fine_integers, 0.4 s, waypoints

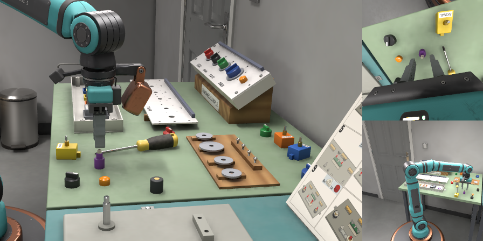R 502 -253 67, 0 0 -100, -33 94 0, 36. Base. Camera 774 -1249 448, -10 95 -31, 99 11 4
50162,-25271,6743,-5231,30965,49,3626,0,0,0

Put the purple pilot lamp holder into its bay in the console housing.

50147,-25310,2275,-5229,30967,57,3626,7,16,1
